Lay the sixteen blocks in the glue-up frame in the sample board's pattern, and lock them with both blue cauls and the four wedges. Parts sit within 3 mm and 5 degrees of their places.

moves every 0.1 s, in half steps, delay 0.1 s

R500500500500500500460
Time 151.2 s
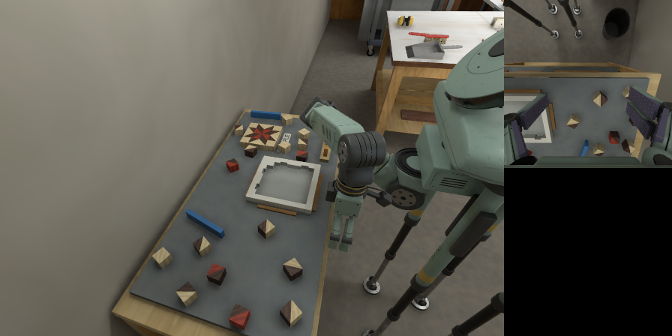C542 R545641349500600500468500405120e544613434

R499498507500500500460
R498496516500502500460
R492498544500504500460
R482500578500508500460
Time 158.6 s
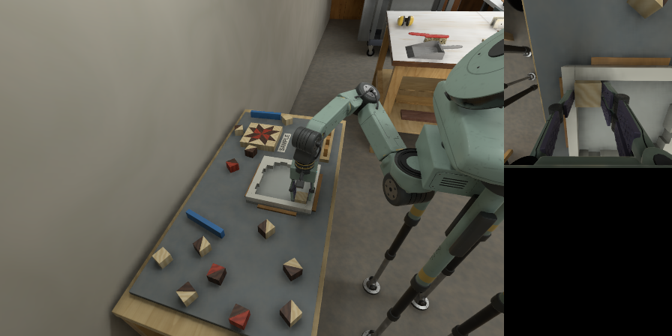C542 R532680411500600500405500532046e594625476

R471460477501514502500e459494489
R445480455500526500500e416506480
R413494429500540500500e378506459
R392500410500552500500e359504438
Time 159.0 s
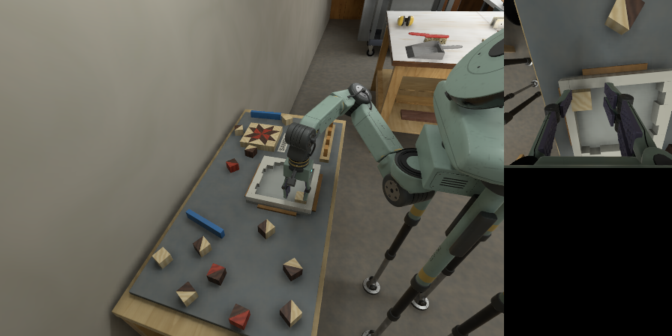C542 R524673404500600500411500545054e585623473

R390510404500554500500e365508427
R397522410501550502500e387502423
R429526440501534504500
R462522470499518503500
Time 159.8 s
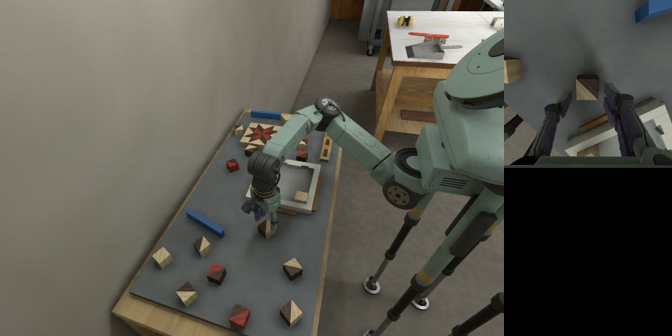C542 R499678383500600501437500578054e553624454

R503518501498502501500
R502536499498502501496
R500534500
R500520500500500500479
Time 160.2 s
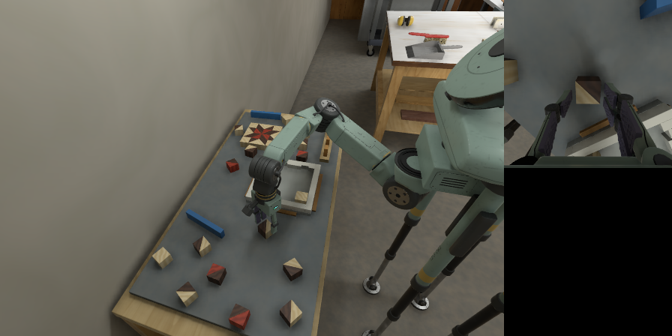C542 R499683383500600500438500578051e553626455

hold
R500500500
hold
hold
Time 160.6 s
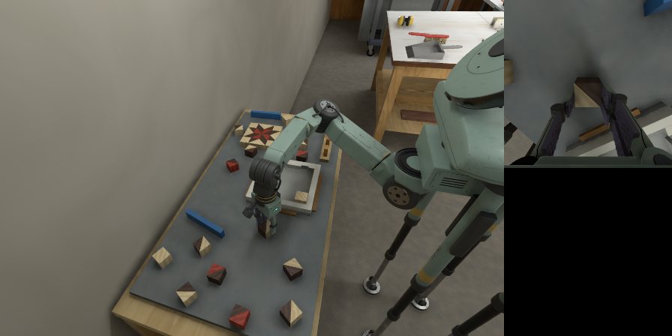C542 R499684383500600500438500578041e553627456

hold
R508472510500496500500
R523444525500490500500
R553422556500478500500
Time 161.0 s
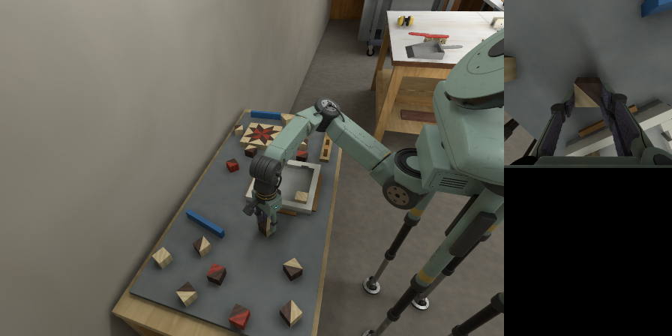C542 R500680384500600500436500577041e554626456

R579418584500466500500
R599444607500456500500
R609478616501452497500
R604504609501452497500e630540566
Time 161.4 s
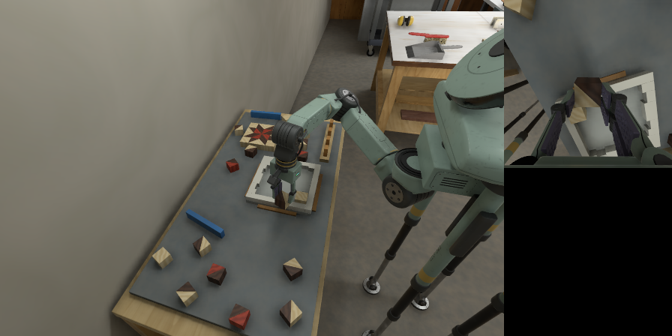C542 R518667403498600499418499557041e573624468

R591512597501458497500e635518545
R566512568501470497500e608496521
R536510537501484497500e559496508
R515508516e522500502
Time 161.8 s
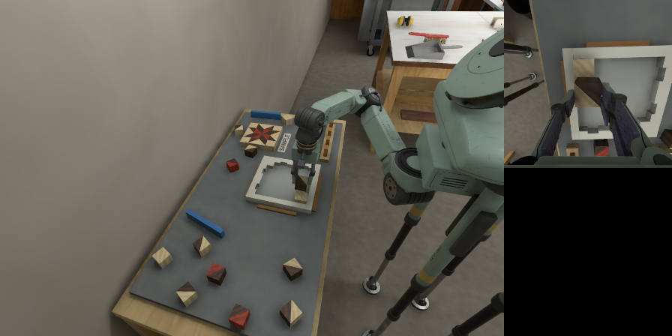C542 R534668421498600499406499534041e599630479

R504504505501498497500
hold
hold
R500522500
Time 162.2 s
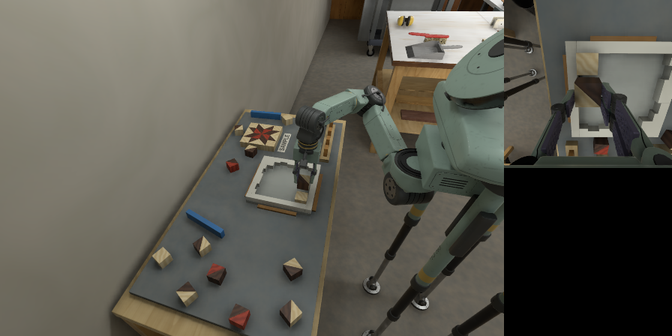C542 R535669422500600500405500532041e602630479

R500544500
R498550501
R500544500
R501526497
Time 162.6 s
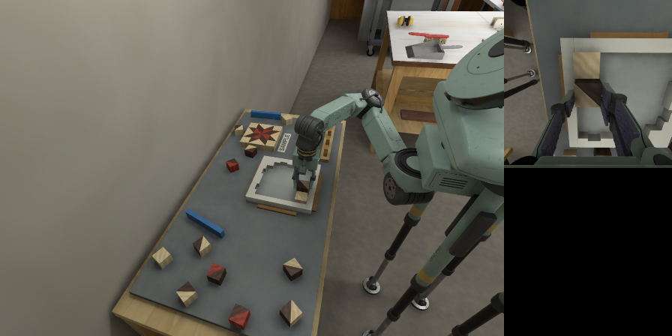C542 R535676422500600500405500532041e602633481

R502512495
R502504495
R501502497500500500510
R500502500500500500505
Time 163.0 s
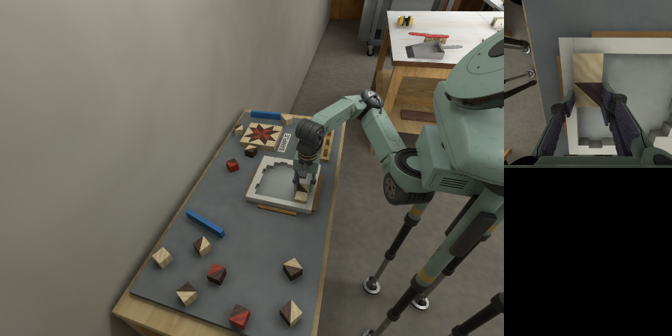C542 R535680421500600500405500532041e602634481

hold
hold
hold
hold
R501478497
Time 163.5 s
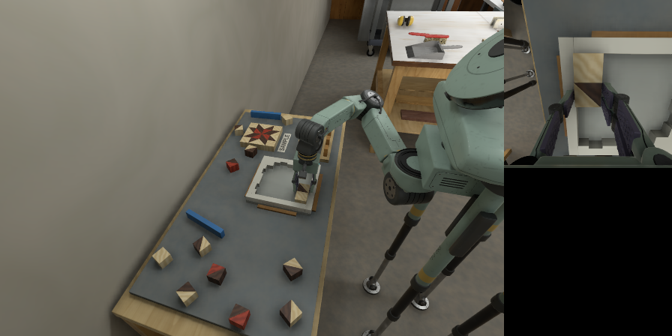C542 R535681421500600500405500532046e602635481

R500458494500498500508
R494458474500494500500
R486476450500488500500
R476490413500480500500
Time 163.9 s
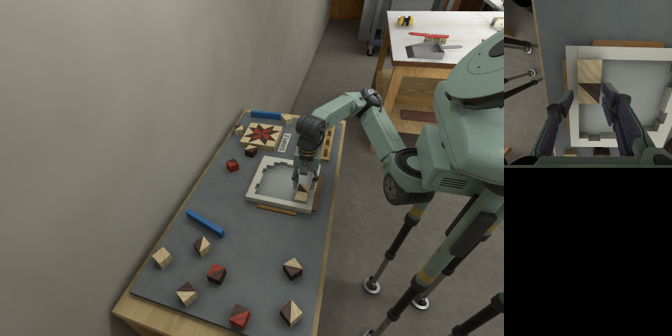C542 R535674419499600500405500531049e600631480

R471498385500472500500
R469500370500468500500
R467500365498466501500
R468500366498468501500e375486425
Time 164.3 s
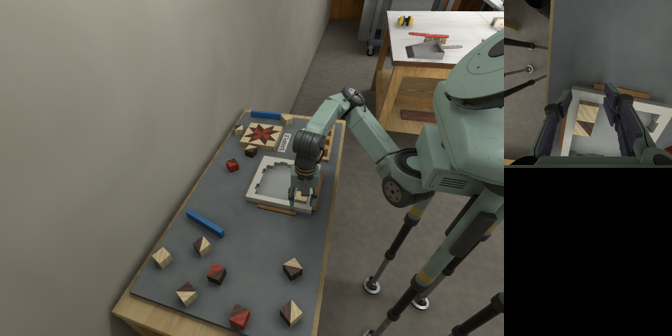C542 R529673393500600500400500509054e579625472

R466500367498468501500e369510417
R466500367498468501500e380512406
R467502365498466501500
R468502366498468501500
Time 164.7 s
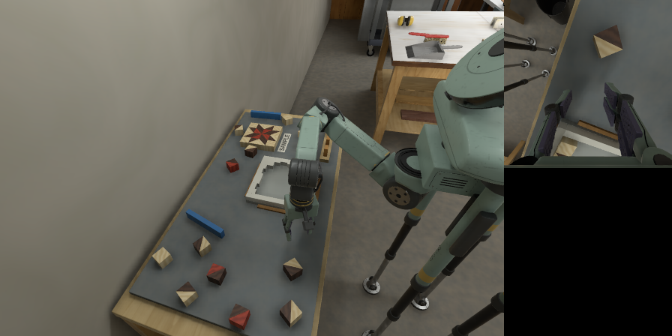C542 R522673365500600500401500486054e552624453

R466504363498466501500
R466510367499468503500
R466516367499468503500
R468520377499470503500
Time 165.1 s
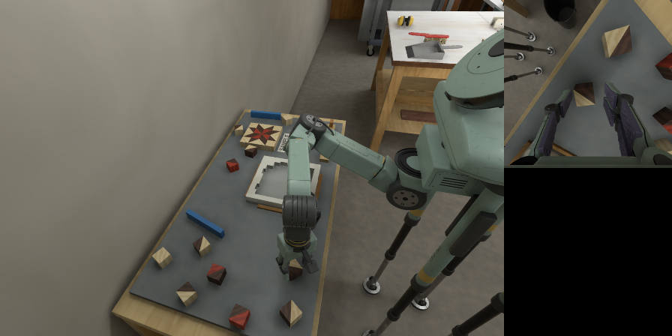C542 R515674336500600500407501462054e535623428

R473522396498474501500
R481518432498482501500
R488510464499492503500
R495504487
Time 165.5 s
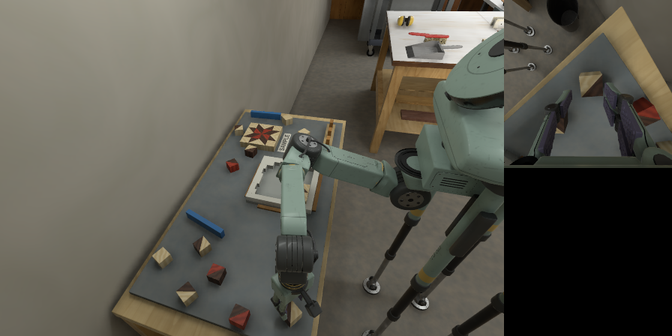C542 R511678317501600501415501448054e528627406

hold
R498502501498498501500
hold
hold
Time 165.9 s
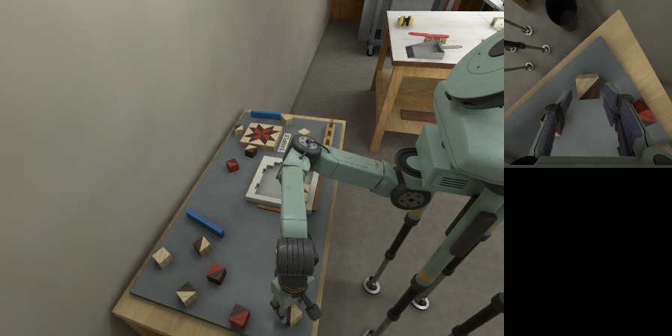C542 R511678316500600500415500447054e528627404

R500518500500494500500
R500536500500486500496
R499534498
R500520500500496500479
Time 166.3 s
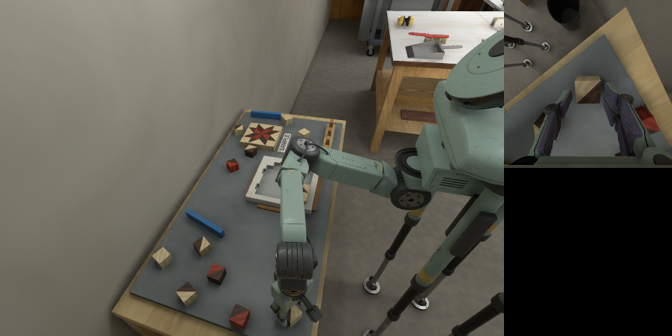C542 R511683316500600500419500442053e527629405

hold
R500500500
hold
hold
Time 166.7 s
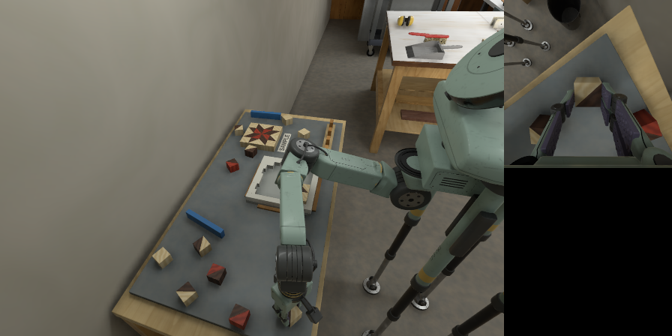C542 R511684316500600500419500441041e526630405

hold
R502476510500502500500
R506448526500506500500
R516424560500514500500
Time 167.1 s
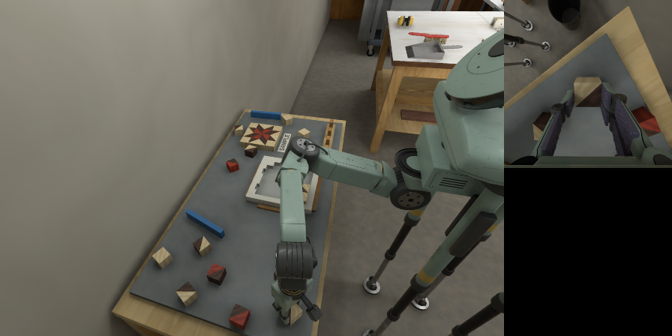C542 R511681317500600500418500442041e527630405

R525418594500522500500
R529442620500528500500
R532472632501532497500
R533492635501532497500
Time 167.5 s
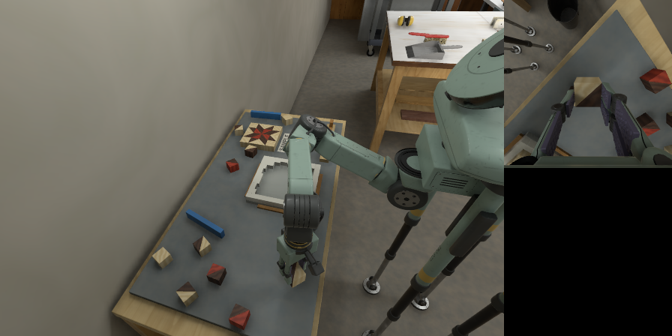C542 R516667338499600499410498457041e534622423

R535498639501532497500
R537502640501532497500
R535502639503534497500
R535500641503534497500
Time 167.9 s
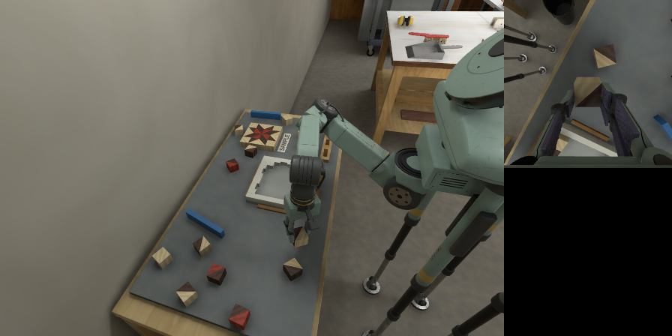C542 R523667367499600499402499479041e549622449

R534500637501532497500
R535502639502534499500
R534502637502534499500
R534504637501532497500e637514557
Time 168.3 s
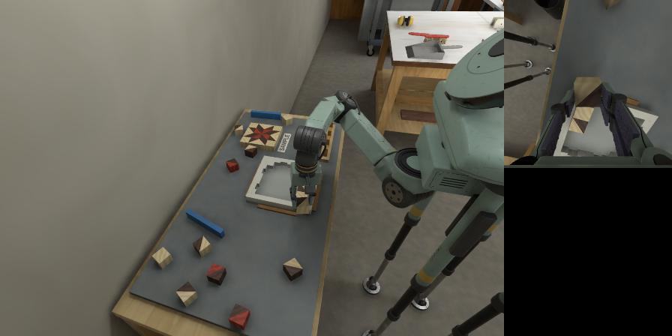C542 R530667396499600499400499504041e573627470

R535508635501532497500e642506542
R534510627502530499500e635496523
R528510612502526499500e619490510
R518508577502518499500e577494504
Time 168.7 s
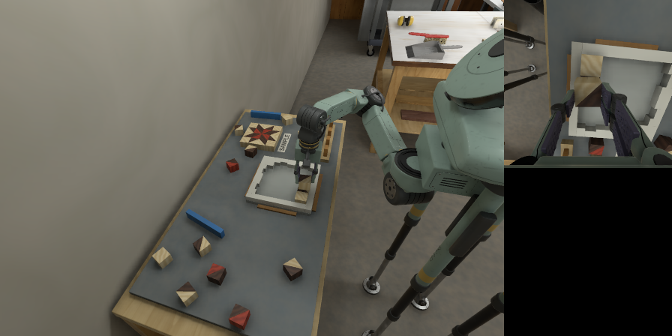C542 R537668424500600499403500526041e601630480

R509506544502512499500
R502502516
hold
hold
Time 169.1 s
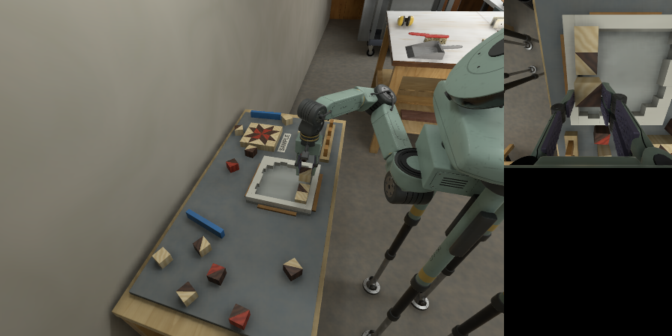C542 R538669432500600500406500533041e612630480

R500500500
R500504500
R502522499
R502542499
R500550500
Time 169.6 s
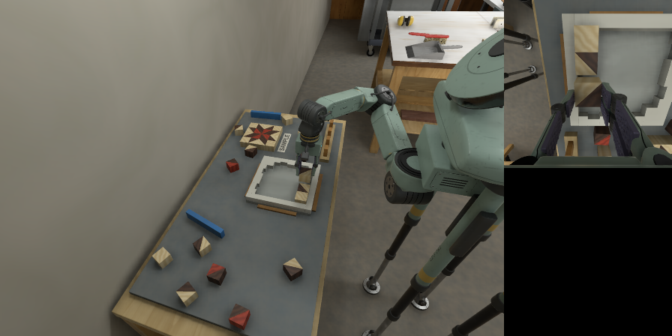C542 R538671432500600500405500533041e612630480

R500542500
R501526497
R502512495
R502504495
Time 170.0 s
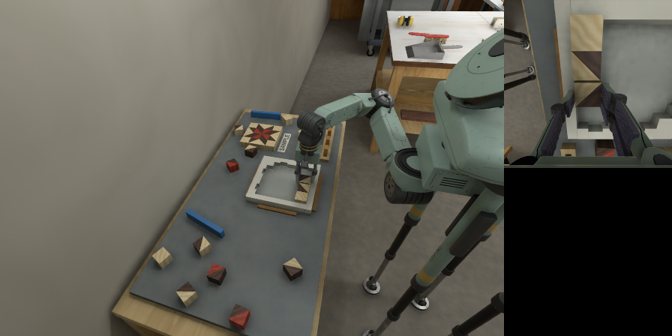C542 R539680432500600500405500533041e612634482

R501502497500500500510
R500502500500500500505
hold
hold
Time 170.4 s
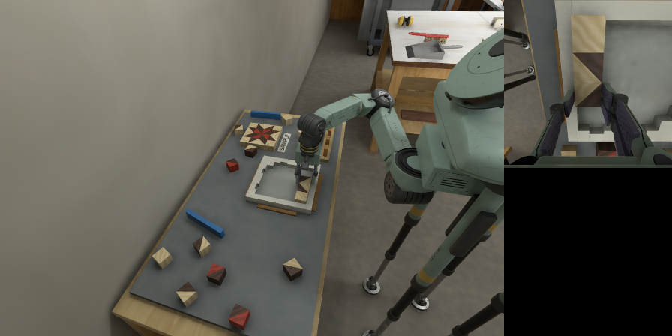C542 R539680431500600500405500533043e612635482

hold
hold
R500476500
R502454506500502500508
R506460532500506500500
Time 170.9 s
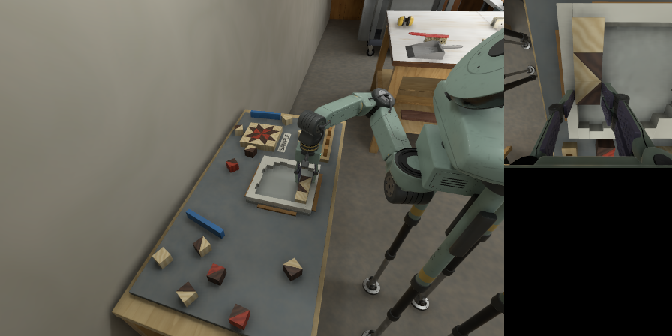C542 R539677431500600500406500533046e612634481

R510478563500514500500
R513492601498522501500e572490491
R519498628500528500500e582484484
R523500644500530500500e570498487
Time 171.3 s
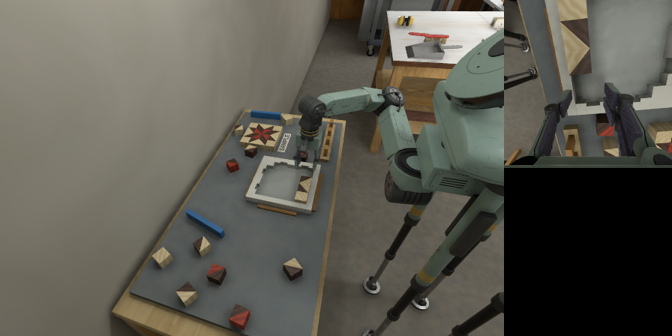C542 R541673447500600499410500544054e621632480

R522500646500532500500
R523502648502532499500
R524502650504532499500
R520508647503532501500
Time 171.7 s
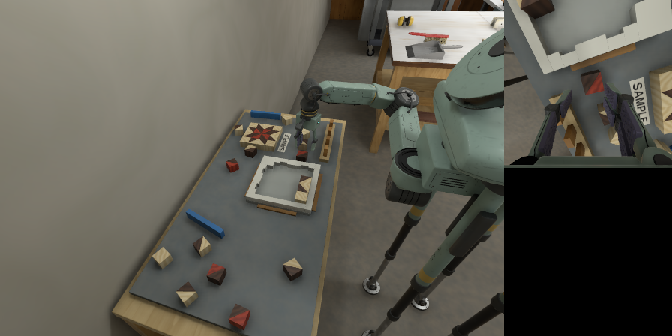C542 R546673478500600499423500563054e633633479

R522514644503532501500
R522522640502530499500
R517524618504526499500
R512520584504518499500
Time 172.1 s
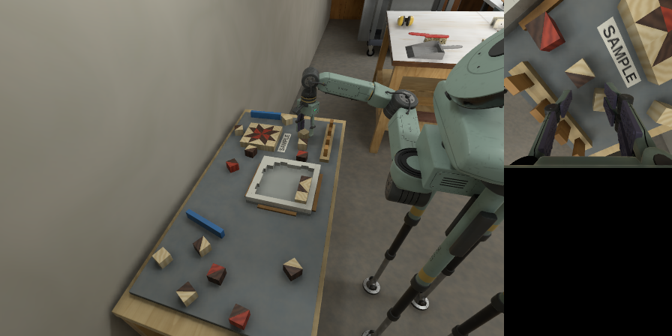C542 R550676508500600498439501579054e634636479

R505512543503510501500
R500506517
hold
R497500499502500499500
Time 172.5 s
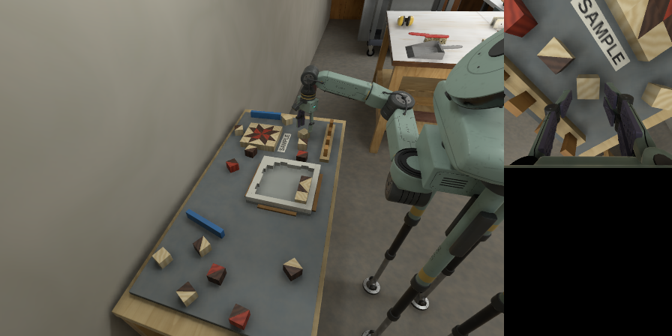C542 R551678517499600499444500583054e632637480

hold
R500502500
R500518500
R498534501502500499496
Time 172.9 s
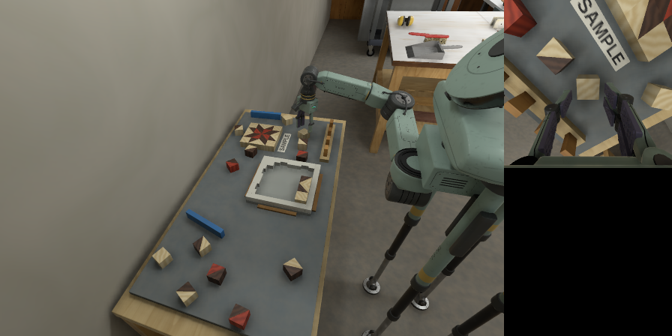C542 R551678517500600500444500583054e632637480

R497534499
R500520500500500500479
hold
R500500500
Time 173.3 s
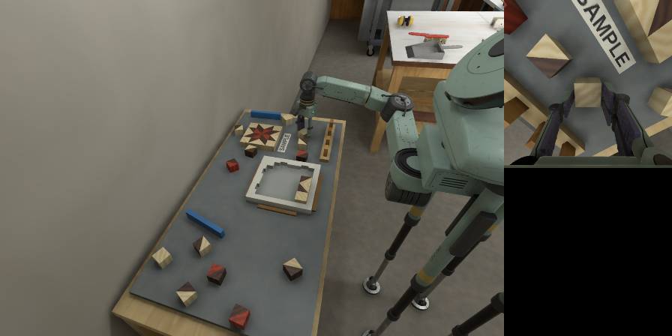C542 R551684517500600500445500583043e632640481

hold
hold
R499472498
R499444492500498500500
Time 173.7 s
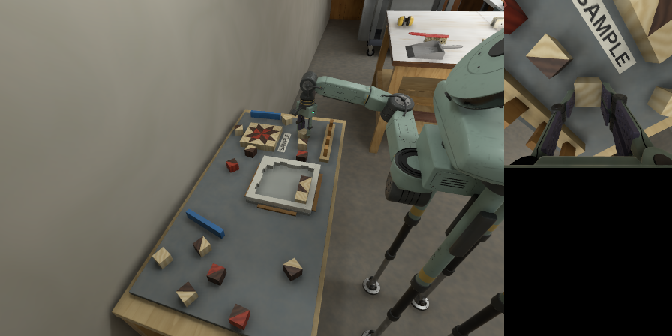C542 R551684517500600500445500583041e632640481

R494420464500490500500
R491418430499482498500
R486440391499472498500
R482476365500466500500
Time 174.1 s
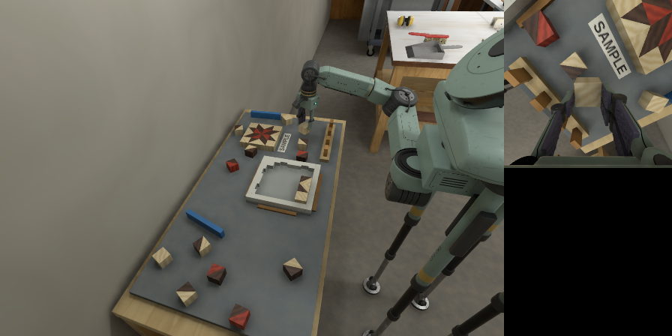C542 R549668506500600501437499578041e632633479

R480496349500462500500
R480502344497462499500
R480504342497460499500
R480504349497462499500
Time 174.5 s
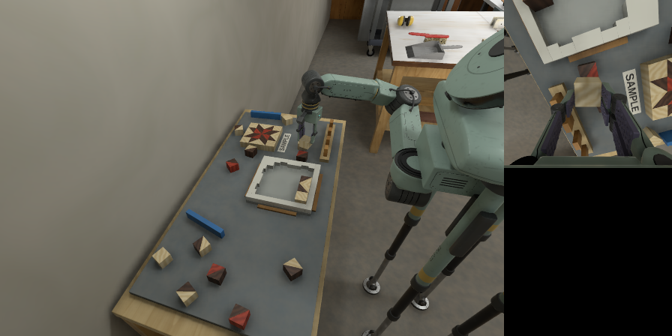C542 R546667478500600502420498560041e633630478

R480508353496464500500
R484512369496468500500
R489512409497476499500
R493508451498488501500
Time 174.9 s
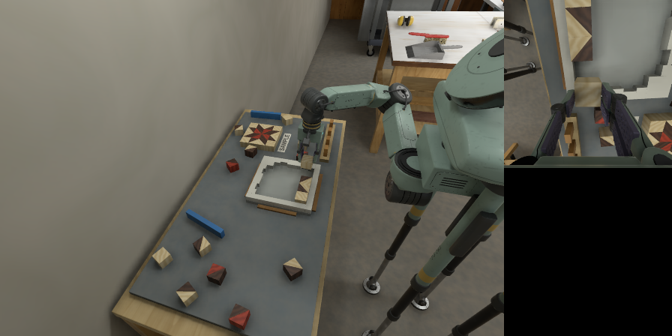C542 R543668448500600501407499538041e625628479

R496504480
R500502494498498501500
hold
hold
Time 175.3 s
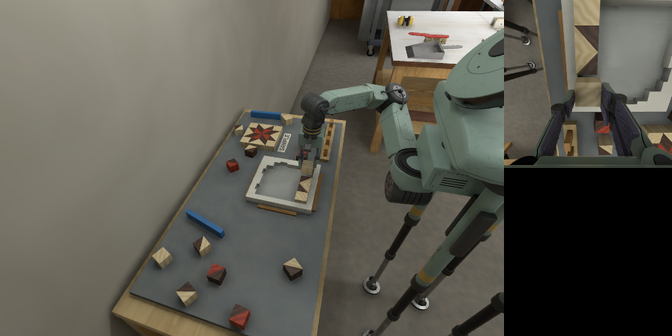C542 R542669442500600501405499532041e622628479

R498522501
R498542501497500499500e504514505
R500550500
R502542499500500500500
